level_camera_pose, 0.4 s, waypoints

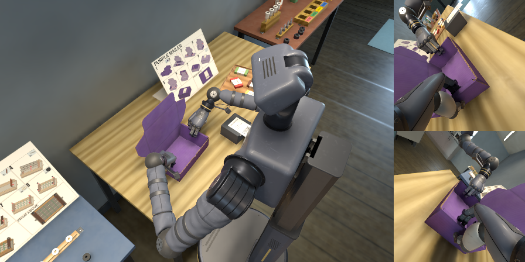R -9 1104 867, -25 97 -7, -51 -19 -84, 12, tips 14 34 122, 22 61 123, 6 61 122, -10 40 61, -21 39 55. L -143 1117 666, -21 98 3, -53 -9 -84, 3, tips 14 -37 123, 23 -55 123, 5 -56 123, -10 -43 56, -22 -41 51. Base. Camera 1161, 0 78 63, 100 0 0
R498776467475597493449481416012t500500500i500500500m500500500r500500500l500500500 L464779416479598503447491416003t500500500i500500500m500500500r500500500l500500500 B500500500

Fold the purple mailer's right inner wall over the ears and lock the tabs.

R497777466482598504446494416017t502499501i501505502m500505503r500500497l500501497 L464781417479598504447492415000t505472486i498512495m500513493r500500501l501501501 B500500501
